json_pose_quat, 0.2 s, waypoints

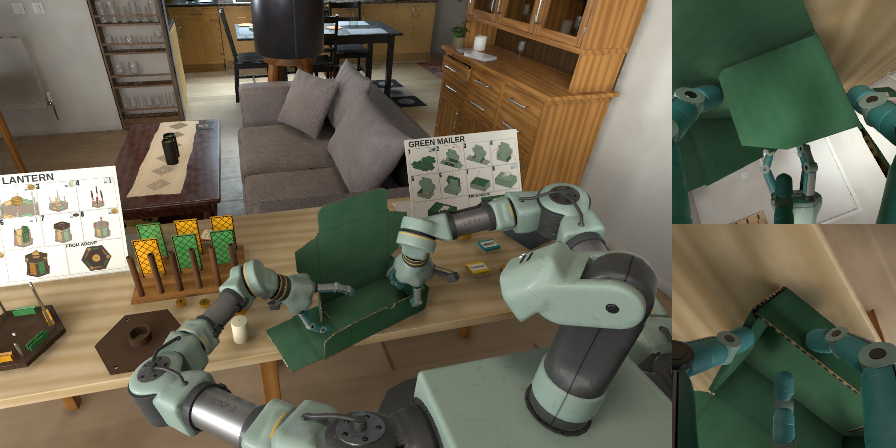R 529 -54 879, 31 -16 -94, -35 90 -26, 45, tips 0 -36 145, 26 14 146, -22 12 145. L 544 142 860, 14 -81 -57, 98 19 -3, 111, tips 0 65 146, 55 -31 146, -55 -32 147. Base. Camera -199 310 1605, 81 -19 -56, -22 -98 1
{"right": {"position": [0.529, -0.054, 0.879], "rotation": [0.138, -0.197, 0.965, -0.108], "gripper": 0.045, "thumb": [0.000, -0.036, 0.145], "index": [0.026, 0.014, 0.146], "middle": [-0.022, 0.012, 0.145]}, "left": {"position": [0.544, 0.142, 0.860], "rotation": [0.349, 0.559, 0.689, -0.302], "gripper": 0.111, "thumb": [0.000, 0.065, 0.146], "index": [0.055, -0.031, 0.146], "middle": [-0.055, -0.032, 0.147]}, "base": [0.000, 0.000, 0.000]}

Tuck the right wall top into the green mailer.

{"right": {"position": [0.529, -0.055, 0.859], "rotation": [0.120, -0.226, 0.964, -0.079], "gripper": 0.029, "thumb": [0.000, -0.030, 0.145], "index": [0.021, 0.013, 0.144], "middle": [-0.022, 0.012, 0.144]}, "left": {"position": [0.543, 0.141, 0.848], "rotation": [0.354, 0.564, 0.684, -0.299], "gripper": 0.126, "thumb": [0.000, 0.058, 0.147], "index": [0.086, -0.033, 0.138]}}
